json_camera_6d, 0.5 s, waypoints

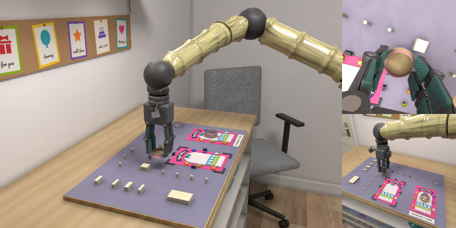R -36 104 1004, 0 95 32, -93 -11 35, 46. Camera 498, -1 -95 -31
{"arm": {"position": [-0.036, 0.104, 1.004], "rotation": [-0.366, 0.295, -0.883, -0.930, -0.112, 0.349], "gripper": 0.046}}

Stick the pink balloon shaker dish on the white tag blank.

{"arm": {"position": [0.063, 0.095, 1.043], "rotation": [-0.366, 0.295, -0.882, -0.930, -0.107, 0.351], "gripper": 0.044}}
